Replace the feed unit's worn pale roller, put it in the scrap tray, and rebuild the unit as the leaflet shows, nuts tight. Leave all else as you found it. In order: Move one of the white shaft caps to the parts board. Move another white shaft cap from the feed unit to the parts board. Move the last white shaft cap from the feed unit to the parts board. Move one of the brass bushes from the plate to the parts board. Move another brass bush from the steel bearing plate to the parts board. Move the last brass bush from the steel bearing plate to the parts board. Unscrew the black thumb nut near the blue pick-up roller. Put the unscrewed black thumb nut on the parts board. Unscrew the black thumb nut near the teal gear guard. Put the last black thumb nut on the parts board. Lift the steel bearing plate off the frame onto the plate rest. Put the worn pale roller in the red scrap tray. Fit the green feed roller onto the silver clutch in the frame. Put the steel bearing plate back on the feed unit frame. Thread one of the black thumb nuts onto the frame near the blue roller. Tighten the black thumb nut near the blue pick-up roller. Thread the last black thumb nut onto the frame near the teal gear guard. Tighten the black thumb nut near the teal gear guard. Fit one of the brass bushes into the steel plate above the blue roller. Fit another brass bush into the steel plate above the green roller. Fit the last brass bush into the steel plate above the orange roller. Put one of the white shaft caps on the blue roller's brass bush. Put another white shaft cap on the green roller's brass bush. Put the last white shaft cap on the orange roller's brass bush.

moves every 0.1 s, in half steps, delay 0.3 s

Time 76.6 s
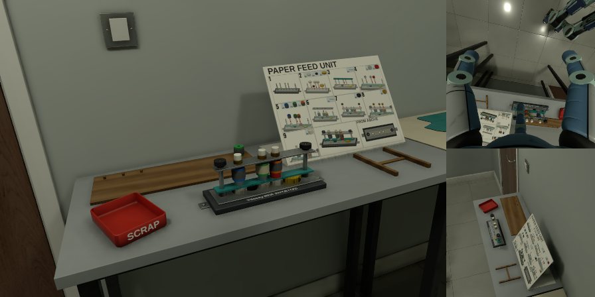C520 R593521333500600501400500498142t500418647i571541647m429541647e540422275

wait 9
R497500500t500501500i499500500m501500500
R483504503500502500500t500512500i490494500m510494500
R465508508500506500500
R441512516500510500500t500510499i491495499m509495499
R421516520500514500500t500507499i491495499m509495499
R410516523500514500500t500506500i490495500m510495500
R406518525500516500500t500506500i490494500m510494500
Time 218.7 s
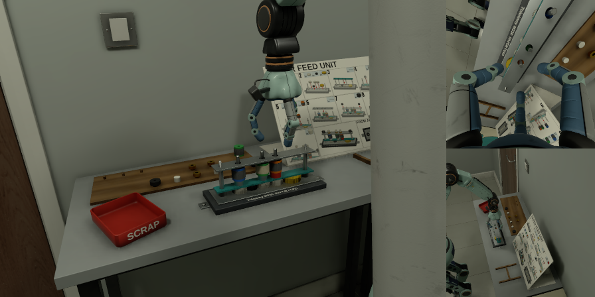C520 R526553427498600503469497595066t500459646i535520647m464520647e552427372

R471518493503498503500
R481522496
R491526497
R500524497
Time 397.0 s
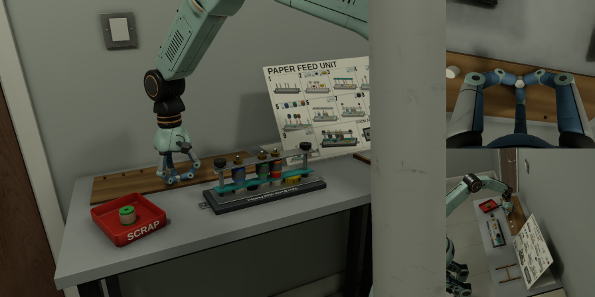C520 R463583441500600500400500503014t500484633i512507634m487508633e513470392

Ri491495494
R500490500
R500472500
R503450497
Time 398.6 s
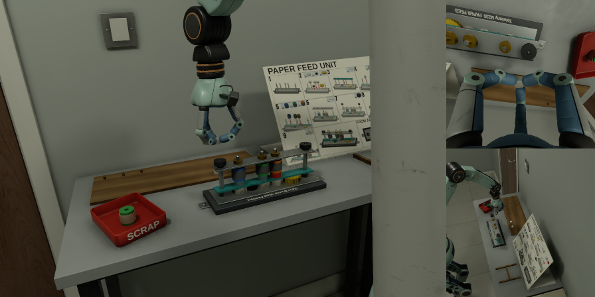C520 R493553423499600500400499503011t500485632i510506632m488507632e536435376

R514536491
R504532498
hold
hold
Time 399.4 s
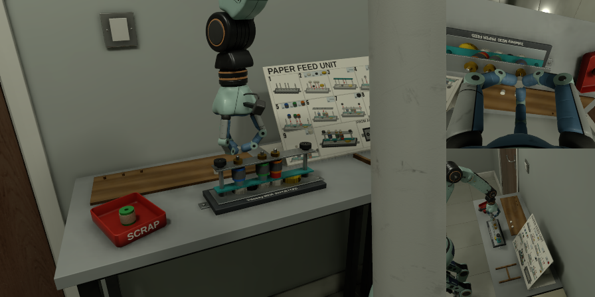C520 R503558417500600500400500503011t500485632i510506632m488507632e541431373

R499504499
R500504500i492495495m509493493
R500504500
R500504500
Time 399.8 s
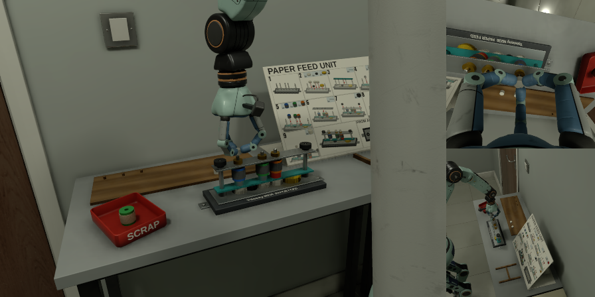C520 R502558417500600500400500503011t500485632i510506632m488507632e540431373

R500504500
R500504500
R500504500
R500506500
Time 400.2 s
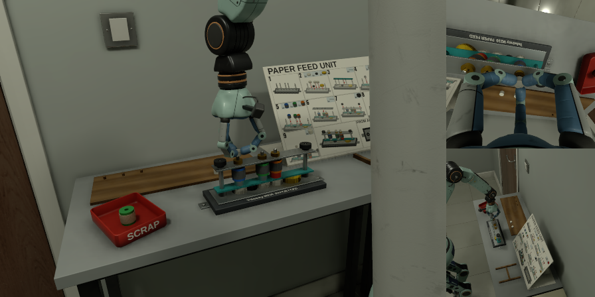C520 R502559417500600500400500503011t500485632i510506632m487507632e540432373

R500506500
R500506500
R500506500
hold
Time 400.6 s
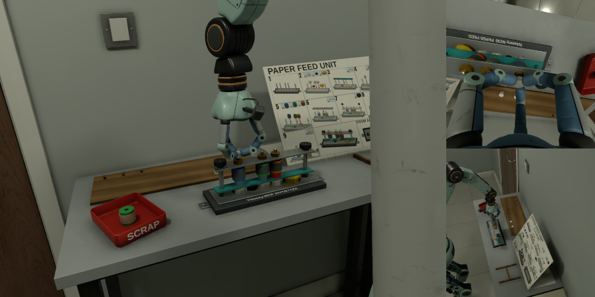C520 R502560417500600500400500503011t500485632i510506632m487507632e539432374

R500502500
hold
hold
R500504500t500508495i491494494m510492492
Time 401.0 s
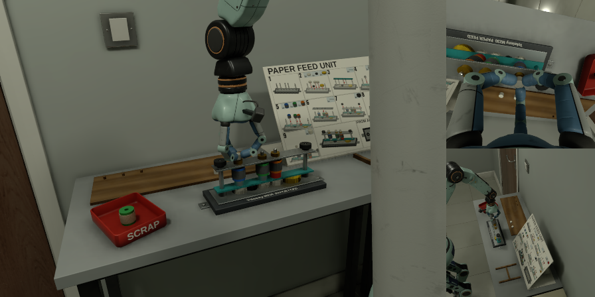C520 R502561417500600500400500503011t500485632i510506632m487507632e539432374

R500506500t500509494i490493493m512491491
R500508500i490493492m512491490
R500510500
R500510500
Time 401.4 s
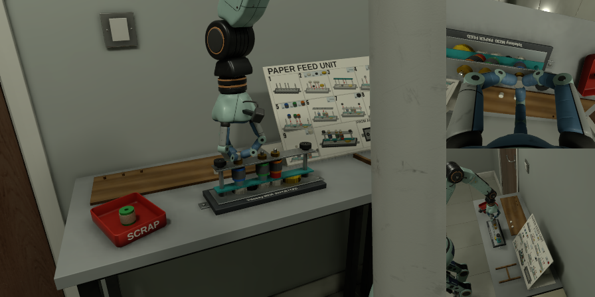C520 R502561417500600500400500503011t500485632i510506632m487507631e539433375

R500510500
hold
hold
R501504499500498500500t500505497i495496496m506495496
R501500499500496500500t500501500i499500500m501500500
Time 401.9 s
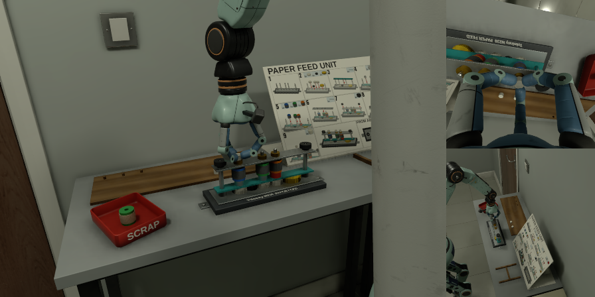C520 R502562417500600500400500503011t500484631i510505631m488507631e539433375

R500500500500496500500t500498500i502501500m498501500
R500500500499496501500t500495500i504502500m497502500
R500498500499494501500t500492501i510505500m494504500
R501494501500494500500t500492501i509505501m493504501
R500480500t500497501m495503501
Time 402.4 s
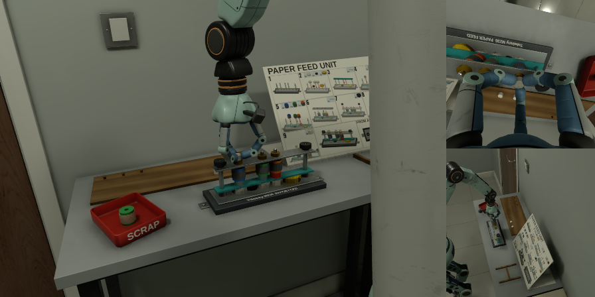C520 R502562417500600500400500501013t500484631i511506632m486508631e539433374

R499466501500502500500m498501501
R495458514500510500500
R490462529500516500500
R482488546500518500500
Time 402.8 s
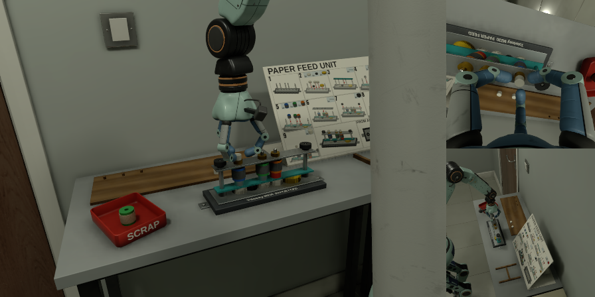C520 R502560417500600500400500498030t500475632i520511632m480511632e540432373

R477516560499518499500
R472534575500518500500
R468542582500520500500
R468546582501522501500
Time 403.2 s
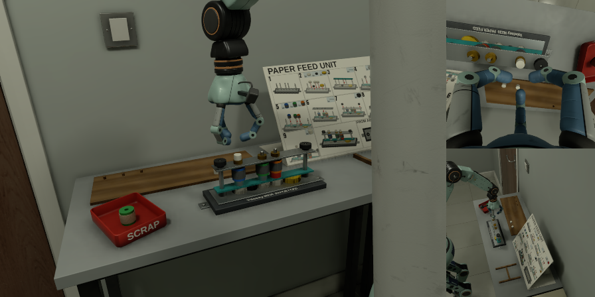C520 R500553422500600500400500508031t500476633i520511633m480512632e541431373

R470554579503522500500
R477566563503522500500
R483574544501522501500
R491562524501516501500
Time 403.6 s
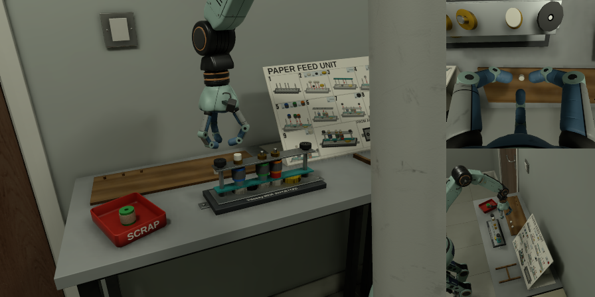C520 R493561439500600499403500523031t500476633i520511633m480512632e533444386

R496542510503510500500
R499522501
hold
hold
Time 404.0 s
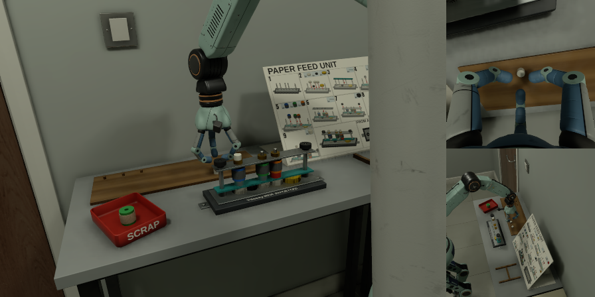C520 R489575449500600499407501537031t500476633i520511633m480512632e528458395

hold
R500510500
R500522500
R500526500
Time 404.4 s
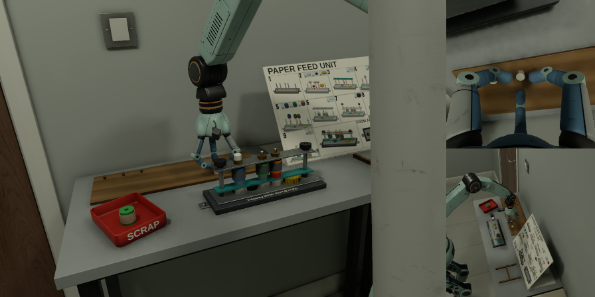C520 R489578450500600500408500539031t500476633i520511633m480512632e527460396

R501522501
R501512501
R500504500
hold
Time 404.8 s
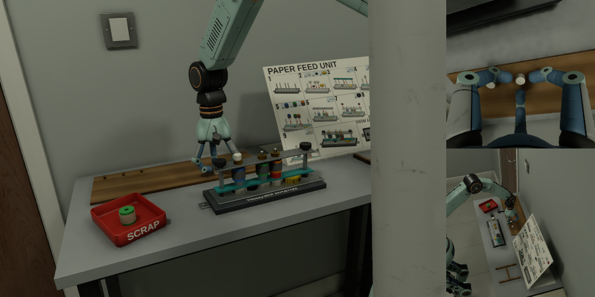C520 R489583450500600500408500539031t500476633i520511633m480512632e526462398

hold
Rt500506500i496498500m504498500
hold
Ri495498500m504498500
Rt500503500i495498500m504498500
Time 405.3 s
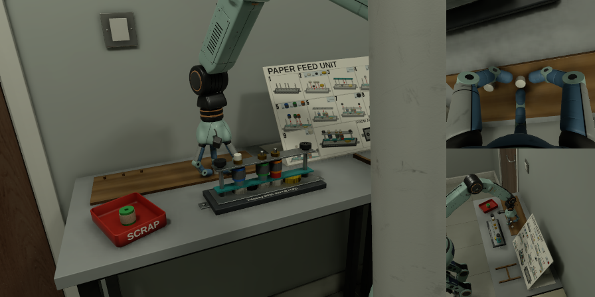C520 R489583450500600500408500539031t500477633i520511633m480512632e526463398

Rt500503500i496498500m504498500
Rt500503500i496497500m504497500
Rt500504500i496497500m504497500
Rt500499500i499500500m500499500
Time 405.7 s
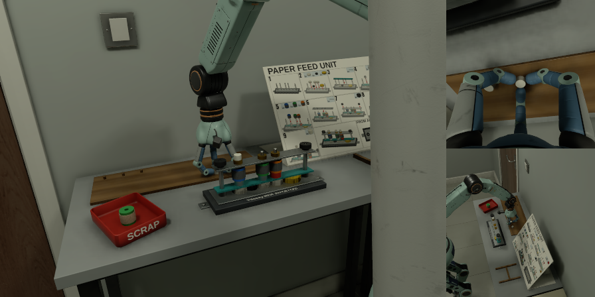C520 R489583450500600500408500539019t500483633i515509633m485509632e526463398

Rt500502498i496498497m504498497
Rt500505496i492496494m508496494
R500498500t500508495i490494492m511494492
R500484500
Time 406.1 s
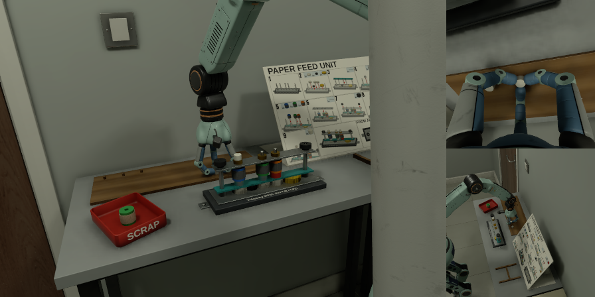C520 R489583450500600500408500539014t500484633i513507633m487507633e526463398

R500466500m509495494
R503446497
R510432490
R523430475
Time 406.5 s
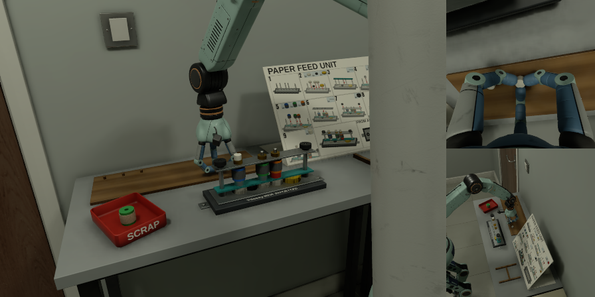C520 R489581450500600500408500539012t500486632i512507632m488507632e527462397

R540434460
R552442447
R557450441
R560454438
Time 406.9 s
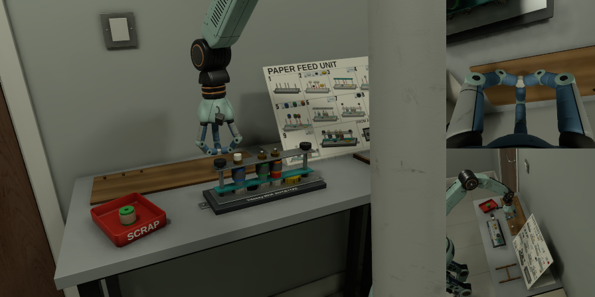C520 R493567446500600501408500539012t500486632i512507632m488507632e531452392

R560456438
R556460443
R548470449
R538496459
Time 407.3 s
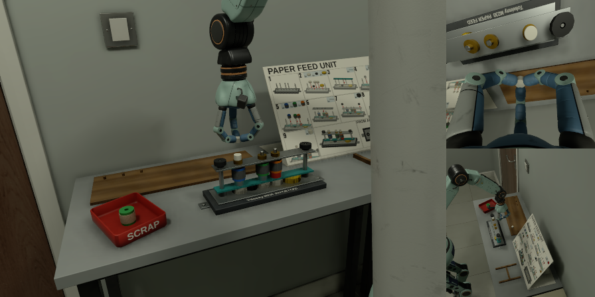C520 R505556434500600501408499539012t500486632i512507632m488507632e540437381

R530520471
R516532485
R505532494
R501520499
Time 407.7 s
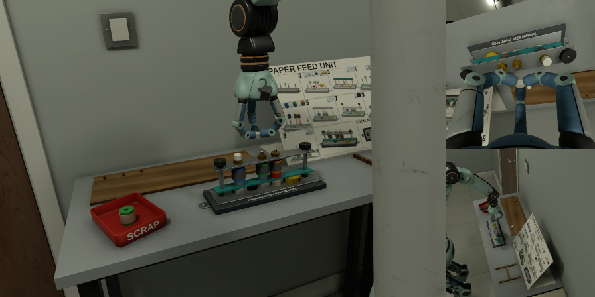C520 R515553423500600501408500539012t500486632i512507632m488507632e547428372

R500508500
hold
hold
hold
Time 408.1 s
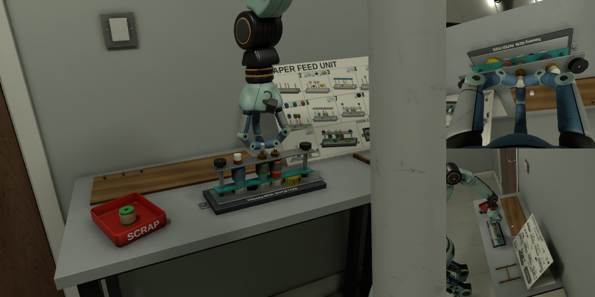C520 R517558422500600500408500539012t500486632i512507632m488507632e547429374

R497500500
R497502500
R499504501
R499504501
R500504500
R500504500
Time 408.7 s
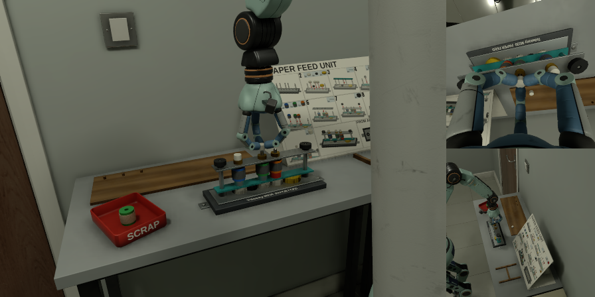C520 R517558422500600500408500539012t500486632i512507632m488507632e546430374

R500504500
R500504500i492494494
R500504500
R500506500
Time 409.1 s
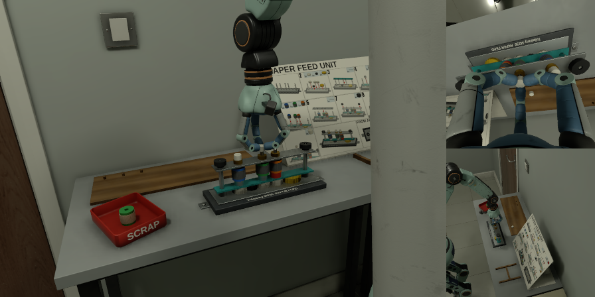C520 R516559422500600500408500539012t500486632i512507632m488507632e546430375

R501508499
R500500500
R500498500
hold
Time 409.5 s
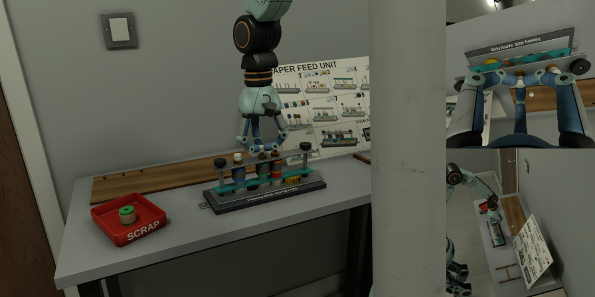C520 R516560422500600500408500539011t500486631i512507632m488507631e546430375

hold
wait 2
R501502501
R500502503
Rm508494494
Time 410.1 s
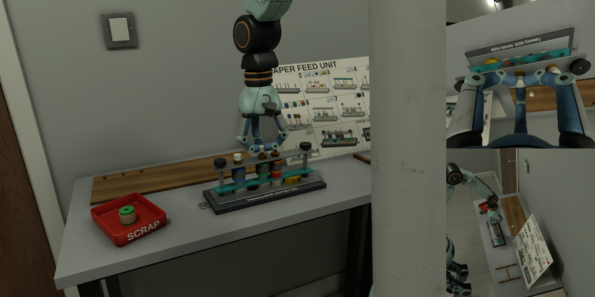C520 R516560422500600500408500539011t500486631i512506632m488507631e546430375

R497502500
R497502497
hold
R500502497
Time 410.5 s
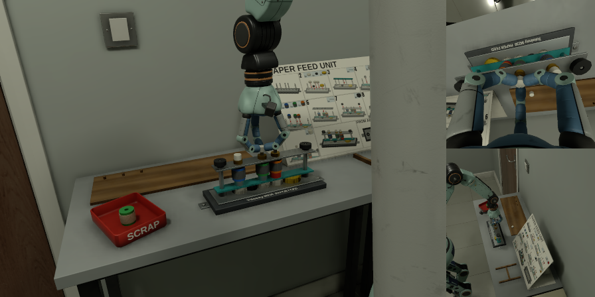C520 R516560423500600500408500539011t500486632i512506632m488507631e546431375

hold
R501500499
R503500500
R503502503
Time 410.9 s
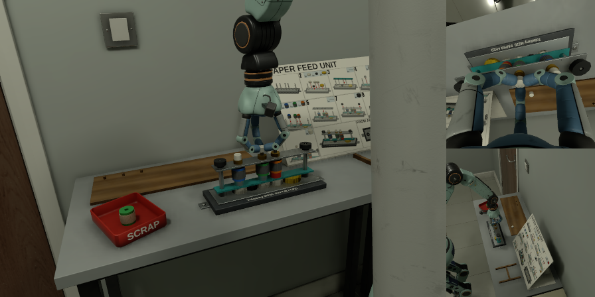C520 R516560422500600500408500539011t500485632i512506632m488507631e546430375

hold
R499500504
hold
R497500500
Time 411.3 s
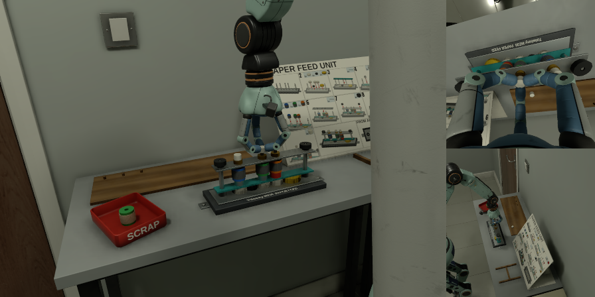C520 R517560422500600500408500539011t500485632i512506632m488507631e546430375

hold
R499500499
hold
hold
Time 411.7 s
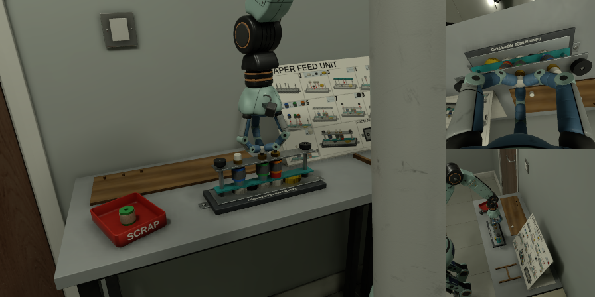C520 R517560423500600500408500539011t500485632i512506632m488506631e546431375

hold
hold
R500504500
R500506500
R500508500
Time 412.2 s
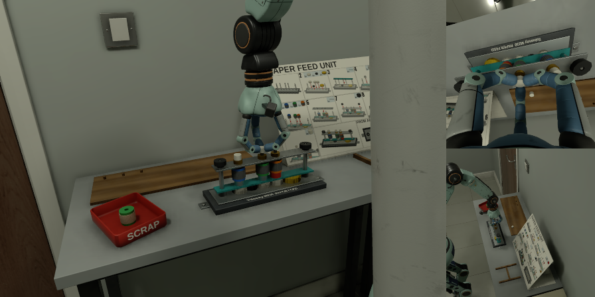C520 R517560422500600500408500539011t500485632i512506632m488506631e546431375

R500506500
R500504500
hold
R500502500m507494495
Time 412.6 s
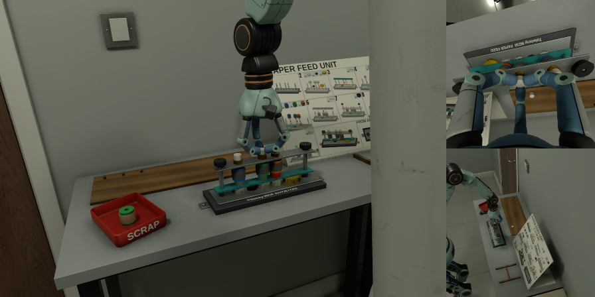C520 R517561422500600500408500539011t500485632i512506632m488506631e545431376

hold
hold
R500504500t500508494i490493492m509493493
R500508500t500509494i489493491m510493492
R500508500m511493492
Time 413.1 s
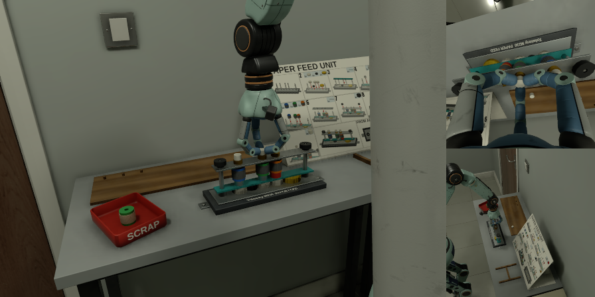C520 R517561422500600500408500539011t500485632i512506632m488506631e545431376

R500510500499500501500
R500512500
R500510500500500500500
hold
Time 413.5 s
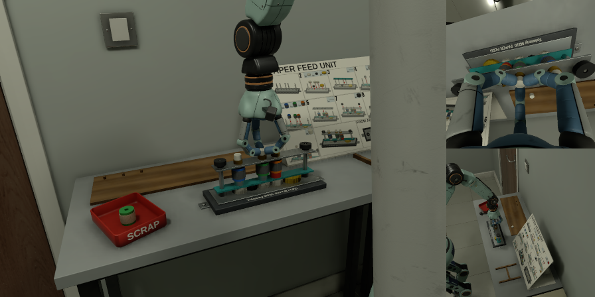C520 R517562422500600500408500539011t500485631i512506631m488506631e545431376

hold
R500506500500498500500t500505498i494496497m506496497
R500500500500496500500t500501500i499500500m501500500
R500500500500494500500t500498500i502501500m498501500
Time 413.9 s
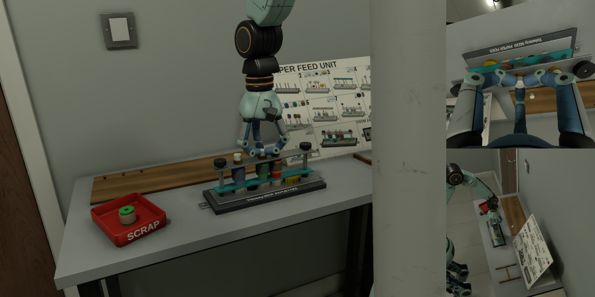C520 R517562422500600500408500539011t500485631i512506631m488506631e545431377

R500500500500494500500t500496500i504502500m497502500
R500500500500494500500t500492500i507504500m493504500
R499494501t500492501i507504501m493505501
R500480500500498500500t500496501
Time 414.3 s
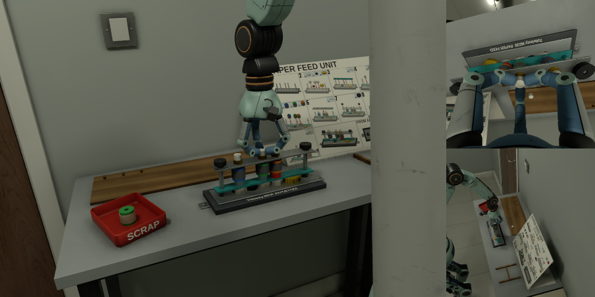C520 R517562422500600500407500536015t500484631i513507631m487507631e545431376

R499466501500496500500m498502501
R493460513500490500500
R488462527499484499500
R482488543499482499500
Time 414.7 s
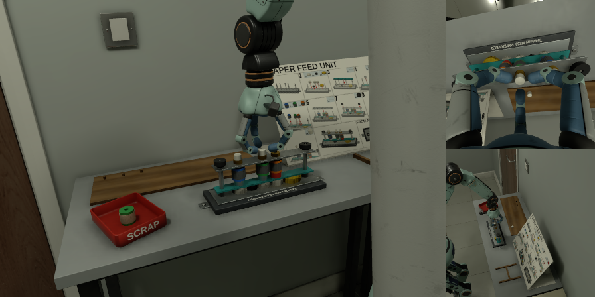C520 R517559422500600500406500534030t500476632i520511632m480511632e546430375

R477516557500484500500
R470534570500482500500
R465542579500480500500
R465548579500480500500
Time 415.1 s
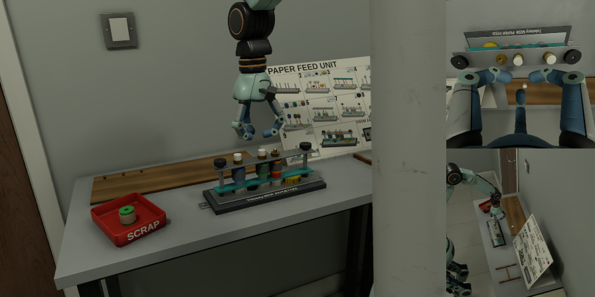C520 R513554430500600500403500522031t500477632i520511632m480512632e546430375

R467554576501480501500
R474566560501478501500
R483572542501480501500
R491562522501484501500
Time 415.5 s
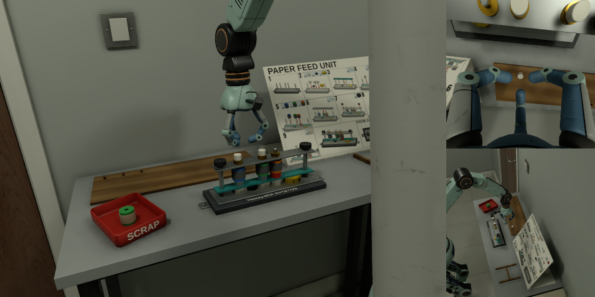C520 R505563446500600499400501508031t500477632i520511632m480512632e539442388

R497542509503490500500
R499522501
R500508500501498501500
hold
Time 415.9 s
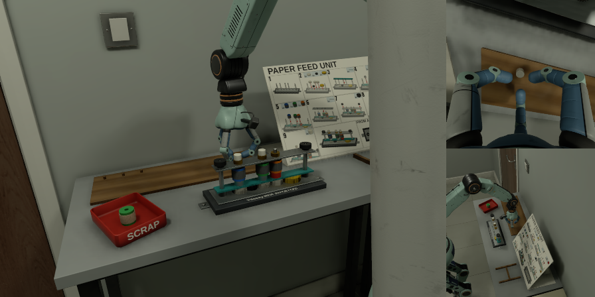C520 R502577454500600499400500494031t500477632i520511632m480512632e534456398

hold
R500510500
R500520500
R500522500
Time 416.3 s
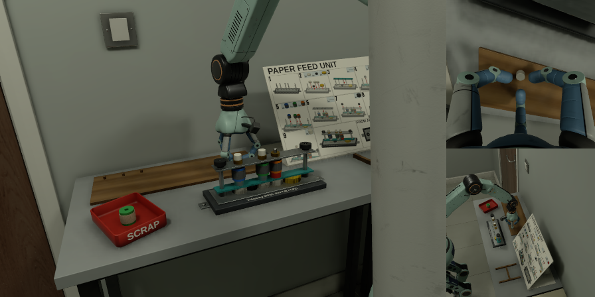C520 R502579454500600500400500493031t500477632i520511632m480512632e534458399

R500520500
R501512499
hold
R500500500
